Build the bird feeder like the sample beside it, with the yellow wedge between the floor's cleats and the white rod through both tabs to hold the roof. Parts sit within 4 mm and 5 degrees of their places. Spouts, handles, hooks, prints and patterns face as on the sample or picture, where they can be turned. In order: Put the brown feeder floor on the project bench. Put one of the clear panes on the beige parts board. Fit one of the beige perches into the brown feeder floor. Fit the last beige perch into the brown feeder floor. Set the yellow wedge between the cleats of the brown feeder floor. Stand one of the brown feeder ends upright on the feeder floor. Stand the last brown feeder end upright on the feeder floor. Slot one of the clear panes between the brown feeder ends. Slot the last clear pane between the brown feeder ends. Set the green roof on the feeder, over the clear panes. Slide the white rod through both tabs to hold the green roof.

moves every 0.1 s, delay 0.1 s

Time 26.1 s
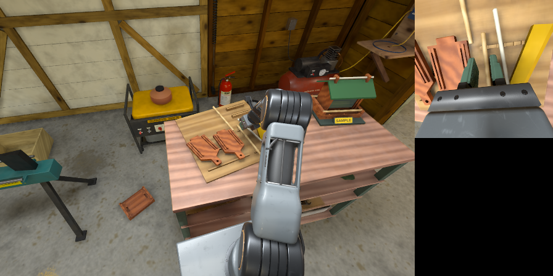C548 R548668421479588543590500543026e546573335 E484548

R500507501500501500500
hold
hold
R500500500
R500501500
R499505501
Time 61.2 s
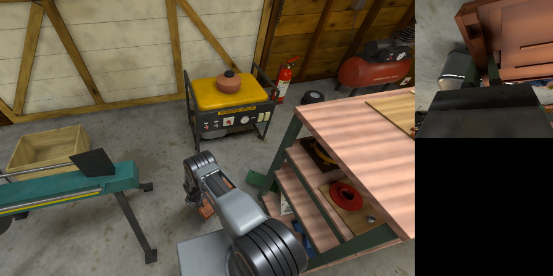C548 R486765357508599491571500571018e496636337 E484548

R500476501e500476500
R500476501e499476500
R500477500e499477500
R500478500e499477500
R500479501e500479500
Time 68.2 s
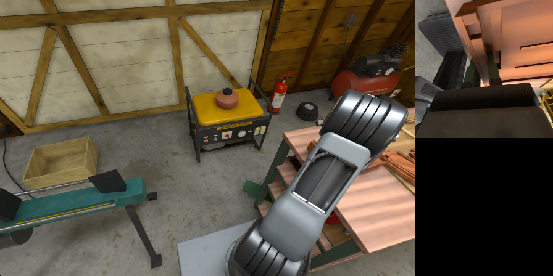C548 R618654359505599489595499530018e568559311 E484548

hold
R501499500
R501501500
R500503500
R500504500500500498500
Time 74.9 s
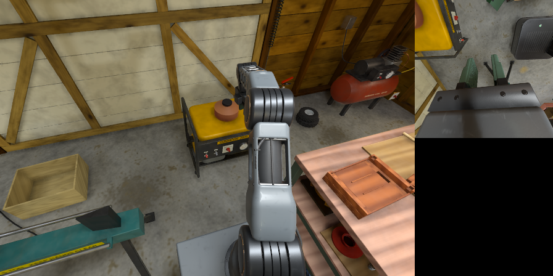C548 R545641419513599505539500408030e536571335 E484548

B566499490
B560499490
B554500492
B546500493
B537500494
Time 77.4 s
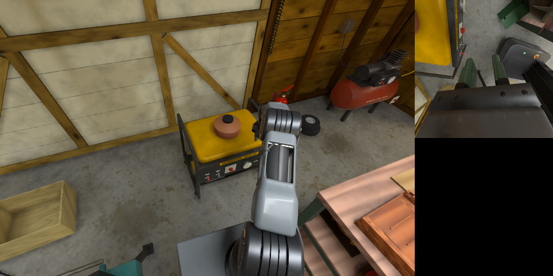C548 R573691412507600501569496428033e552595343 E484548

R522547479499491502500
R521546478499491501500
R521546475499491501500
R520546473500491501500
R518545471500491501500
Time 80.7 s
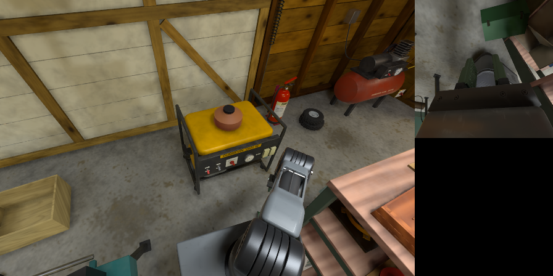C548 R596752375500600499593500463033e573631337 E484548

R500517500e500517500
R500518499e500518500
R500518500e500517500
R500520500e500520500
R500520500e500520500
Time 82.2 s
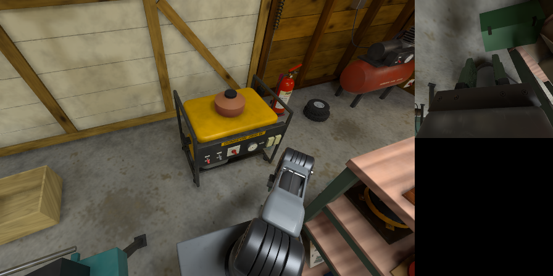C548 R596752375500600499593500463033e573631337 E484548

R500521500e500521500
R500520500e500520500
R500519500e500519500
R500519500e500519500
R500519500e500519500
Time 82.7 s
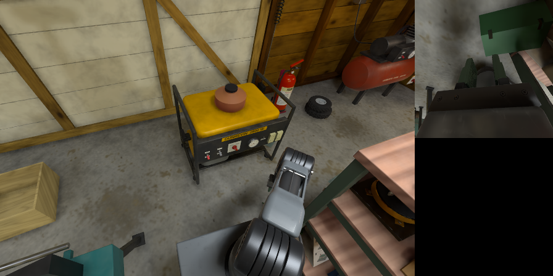C548 R596752375500600499593500463033e573631337 E484548

R500519500e500519500
R500519500e500519500
R500519500e500519500
R500519500e500519500
R500519500e500519500
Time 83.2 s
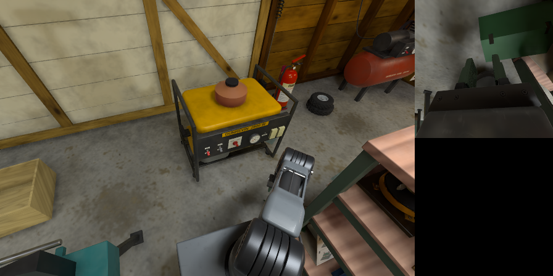C548 R596752375500600499593500463033e573631337 E484548

R500519500e500519500
R500519500e500519500
R500519500e500519500
R500519500e500519500
R500519500e500519500
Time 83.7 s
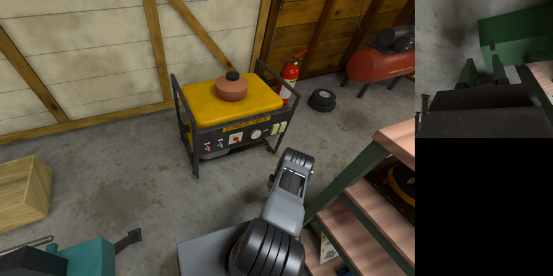C548 R596752375500600499593500463033e573631337 E484548

R500519500e500519500
R500519500e500519500
R500518500e500517500
R500515500e501514501
R500511500e501510501
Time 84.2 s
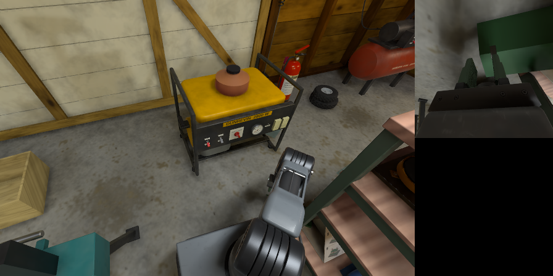C548 R596752375500600499593500463033e573631337 E484548

R500507501
R500504500
hold
hold
hold
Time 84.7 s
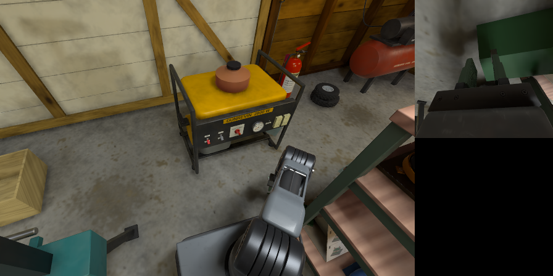C548 R596751375500600499593500463033e573630337 E484548

R500501500
R500503500
R499505500
R499506500
R500506500
R500506500
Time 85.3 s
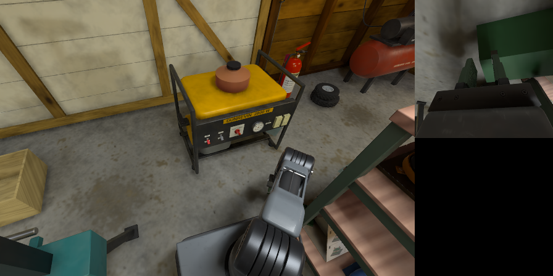C548 R596752375500600499593500463033e573631337 E484548

R500506500
R500506500
R500506500
R500506500
R500506500
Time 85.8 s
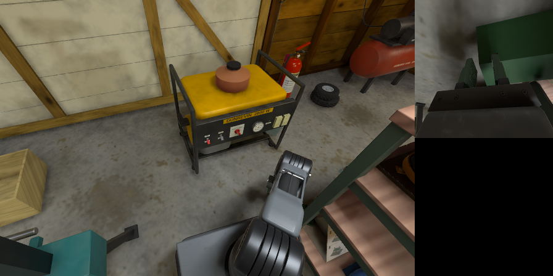C548 R596755375500600499593500463033e572635336 E484548

R500506500
R500506500
R500506500
R500506500
R500506500
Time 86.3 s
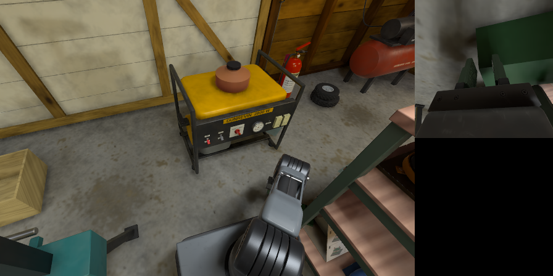C548 R596759375500600499593500463033e572639335 E484548

R500506500
R500505500
R500505500
hold
hold
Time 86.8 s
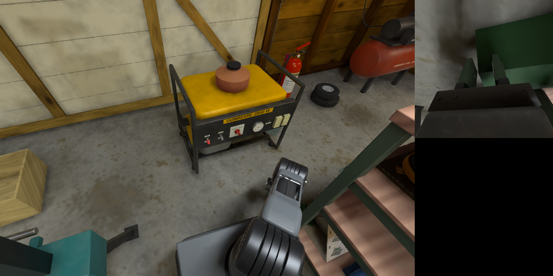C548 R596761375500600499593500463033e571643334 E484548

hold
R500500500500499500467
hold
hold
hold
hold
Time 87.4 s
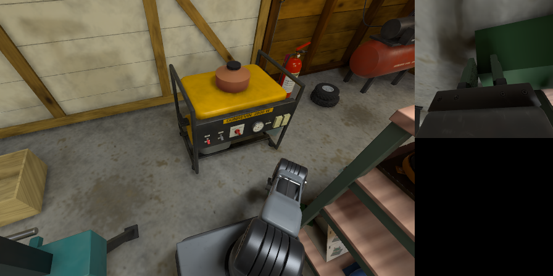C548 R596762376500600499593500464027e571643334 E484548

hold
R500499500
R500497500
R500494501
R500492502
R499492502
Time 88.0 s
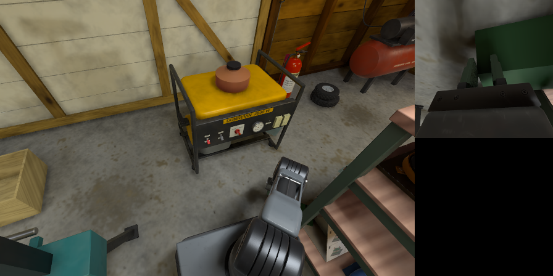C548 R596760376500600500593500464027e571641334 E484548

R499493501
R500494502
hold
R500499500
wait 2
R497498504
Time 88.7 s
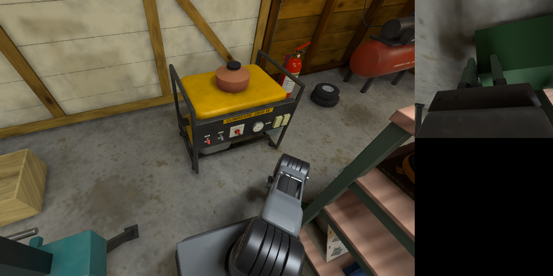C548 R595758376500600500593500464027e571638335 E484548

R492496509
R487493514
R484491518
R482490520
R481490521
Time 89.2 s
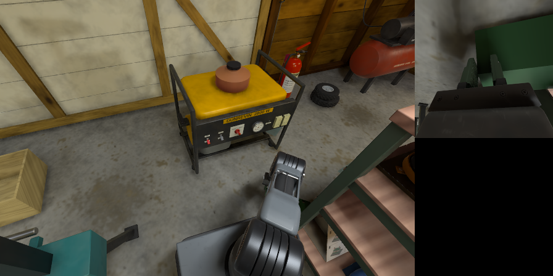C548 R591755382500600499593500464027e568637338 E484548

R482490520
R482490520
R481488519
R482485518
R483481515501499499500
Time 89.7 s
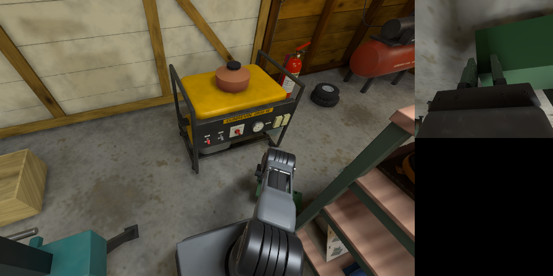C548 R581750392500600500593500464027e561636341 E484548

R484477512502497499500
R484469507503496500500
R484460503504496500500
R484452500505495499500
R484448498506494499500
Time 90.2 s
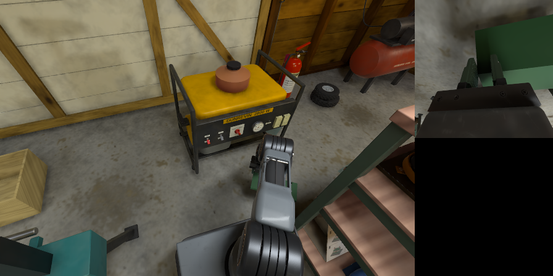C548 R572736398500600505595501469027e556620345 E484548

R484447497506493499500
R484447497505494499500
R484447497505494499500
R484446497506494499500
R484447497506493499500
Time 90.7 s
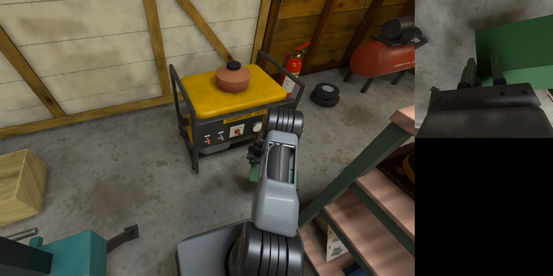C548 R563708396500599516598503480027e551589342 E484548

R484447497506493499500
R484447497505494500500
R484446498505494500500
R484447498506493499500
R483447497506493499500
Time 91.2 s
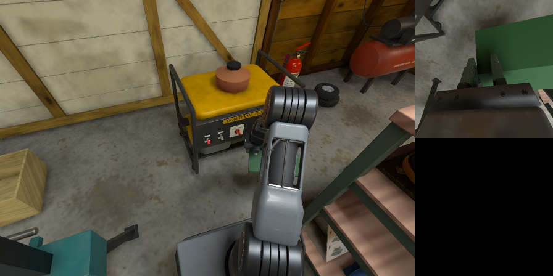C548 R554680394498596527600504491027e545566330 E484548

R484447497506494499500
R484447498506494499500
R483446498506494499500
R484447497506494499500
R484447497506494499500
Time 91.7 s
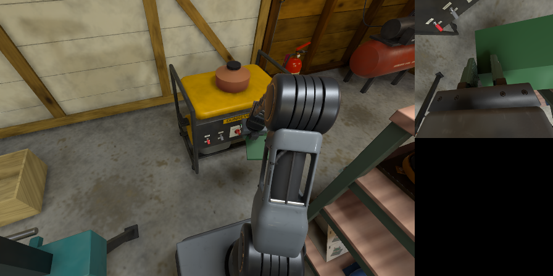C548 R545652393496593537600503503027e539550312 E484548

R484448498506494499500
R486453498505494499500
R487460498505495499500
R491471498503496500500
R495482499502498500500
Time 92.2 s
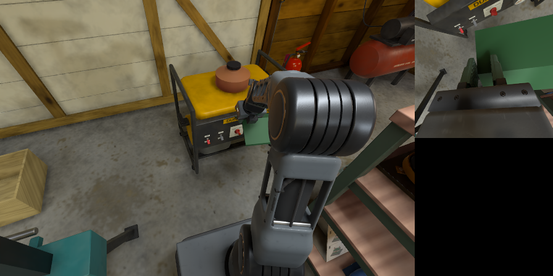C548 R537627391493588546599501514027e535542295 E484548

R498492500501499499500
hold
hold
hold
R501499500
R500497500
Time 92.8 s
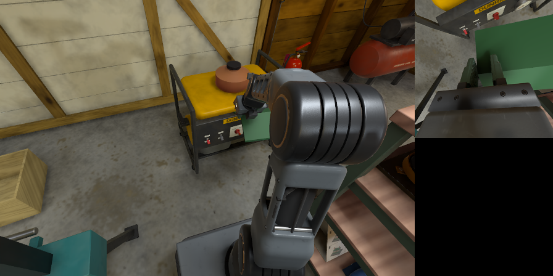C548 R536622391492588547599500516027e534541292 E484548

R500493500e500495498
R500489500e500490499
R501486500e500486500
R500484500e500483500
R500481500e500480500
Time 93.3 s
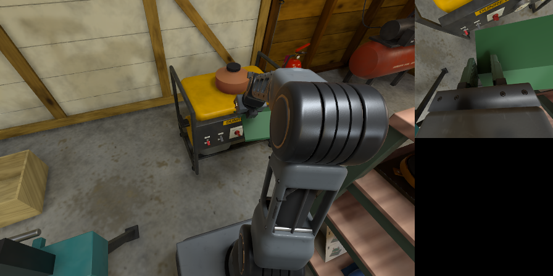C548 R536621391492588547599500516027e534541291 E484548

R500478500e500478499
R501474500e500478498
R500473500e500478497
R500475500e500478498
R500477500e500478499
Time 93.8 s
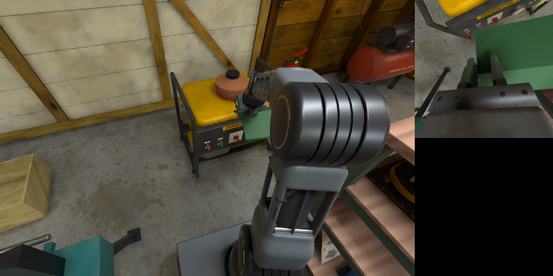C548 R536620391492588547599500516027e534541291 E484548

R500478500e500478500
R500478500e500478500
R500479500e500478500
R501479500e500478500
R501477500e500478499
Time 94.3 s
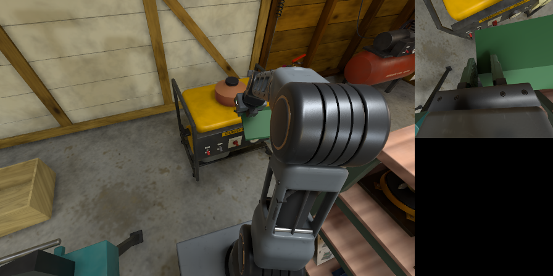C548 R536620391492588547599500516027e534541291 E484548

R500478500e500479499
R500480500e500479500
R500479500e500478500
R500477500e500478499
R500476500e500478499
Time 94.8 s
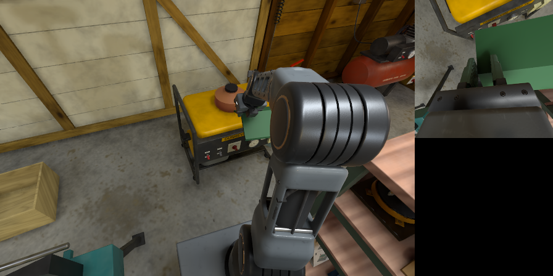C548 R536620391492588547599500516027e534541291 E484548

R500478500e500478499
R500480500e500479500
R500480500e500479500
R501478500e500479499
R501477500e500479499
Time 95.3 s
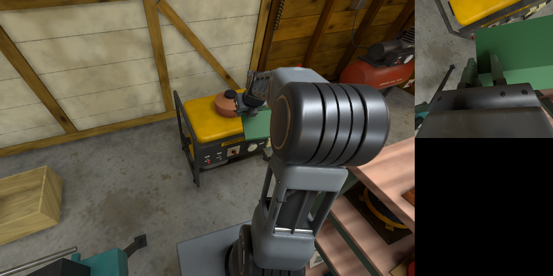C548 R536620391492588547599500516027e534541291 E484548

R500478500e500479499
R500479500e500479499
R500480499e500479500
R500478499e500478499
R500479500e500478500
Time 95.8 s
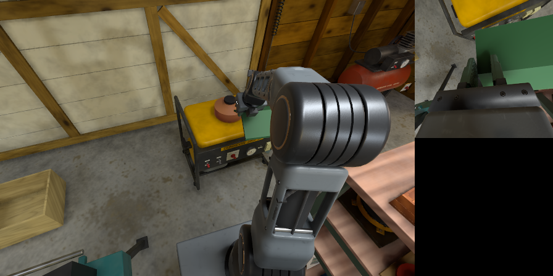C548 R536619391492588547599500516027e534541291 E484548

R500478500e500478500
R501478500e500478500
R501477500e500478499
R500478500e500479500
R500479500e500479500
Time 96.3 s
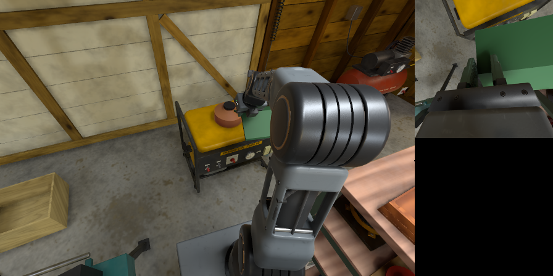C548 R536619391492588547599500516027e534541291 E484548

R500478500e500478499
R500478500e500478499
R500478500e500478499
R500479500e500479500
R500478500e500479499
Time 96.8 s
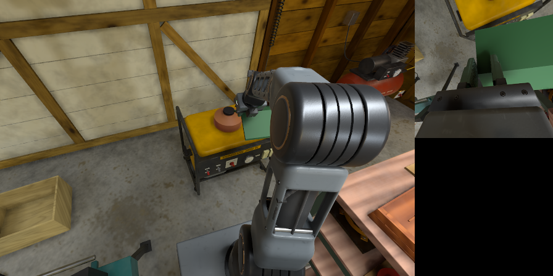C548 R536619391492588547599500516027e534541291 E484548

R500479500e500479500
R500479500e500479500
R501481500e500479500
R501483500e500480501
R500487500e500482502
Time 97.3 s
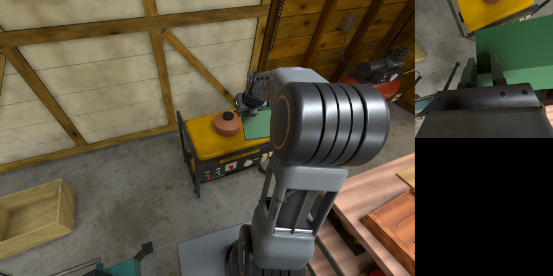C548 R536620391492588547599500516027e534541291 E484548

R500490500e500487501
R500493499e500493499
hold
hold
hold
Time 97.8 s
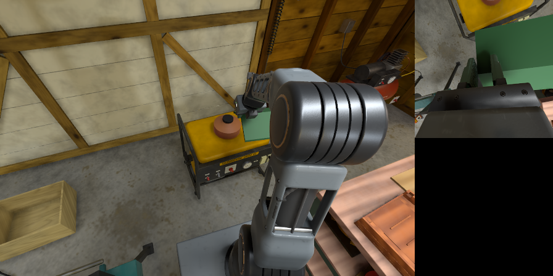C548 R536621391492588547599500516027e534541292 E484548

hold
B499500500
B493500502
B485500504
B476500507
B467500510
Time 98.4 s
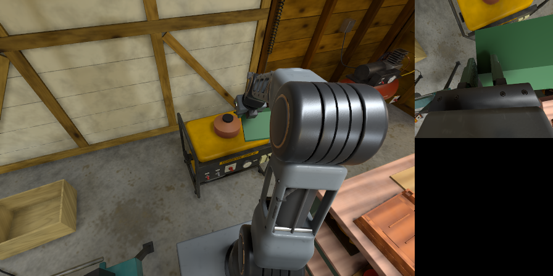C548 R536621390492588547599500516027e535541291 E484548

B459499513
B452499515
B446499515
B441499514
B436499516
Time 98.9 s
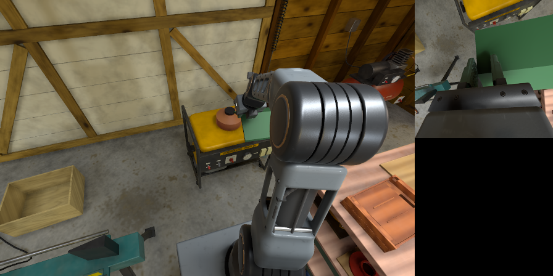C548 R536621391492588547599500516027e535541291 E484548

B432499518
B429499519
B428499519
B427499519
B427499519
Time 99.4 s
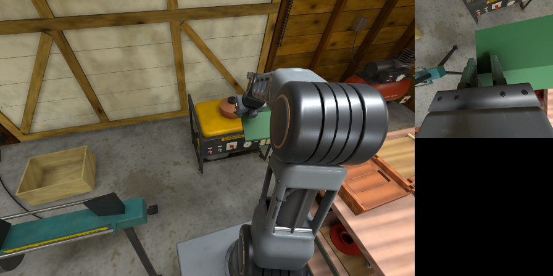C548 R536621391492588547599500516027e535541291 E484548

R500499500 B429498519
B432499518
B436499516
B441499515
B447499515
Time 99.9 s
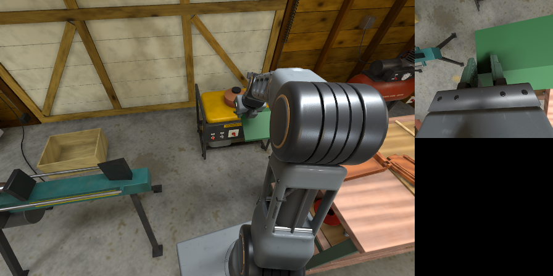C548 R536621391492588547599500516027e534541292 E484548

R500500501 B453499512
B460499510
B467499508
B476500505
B485500502
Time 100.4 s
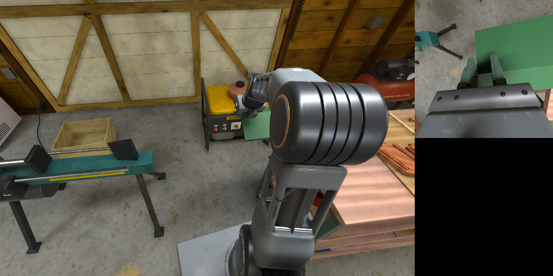C548 R536621391492588547599500516027e534541292 E484548

B493500501
B495500495
B490500483
B482500468
R502499498 B475501453
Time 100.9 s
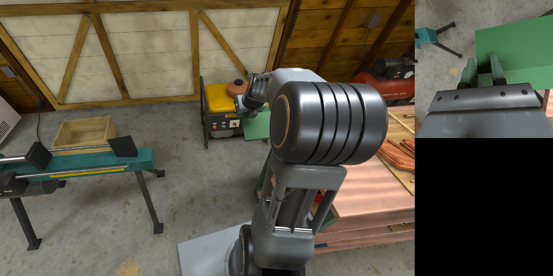C548 R536621391492588547599500516027e535541291 E484548

R502499499 B468501441
B463502433
R501499499 B459503427
R501499499 B457503422
B456503421
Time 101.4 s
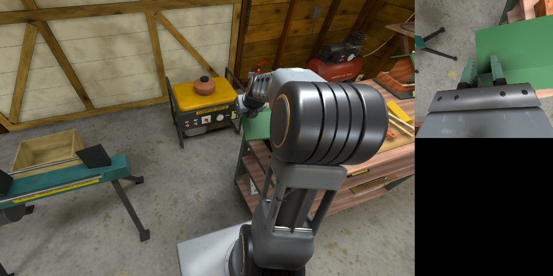C548 R536621391492588547599500516027e534541292 E484548

B457503424
B459503427
B463503434
B469502444
B474502457
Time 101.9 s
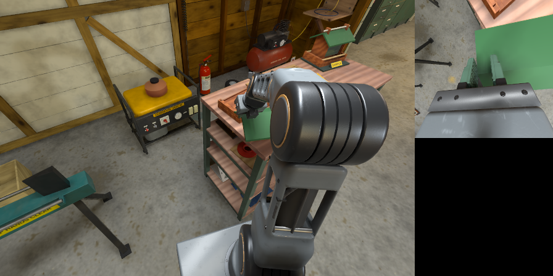C548 R536621391492588547599500516027e534541292 E484548

R499500501 B481501470
B490501483
R498500501
hold
hold
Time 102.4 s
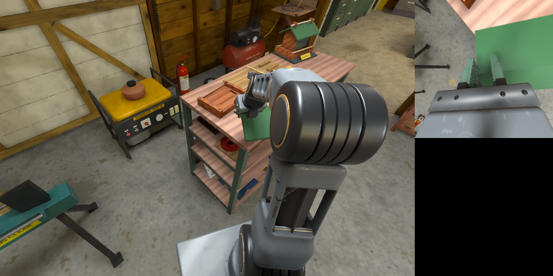C548 R536621391492588547599500516027e534541292 E484548

hold
hold
R500501503500498499500 B500500500
R500504506500495499500
R499508512500491500500
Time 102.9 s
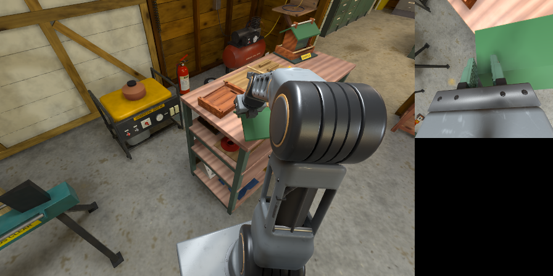C548 R536621392491588547598500518027e535541292 E484548

R499511518500487500500
R499513522500483499500
R499515525500481499500
R498517525501481500500
R498518524501482500500
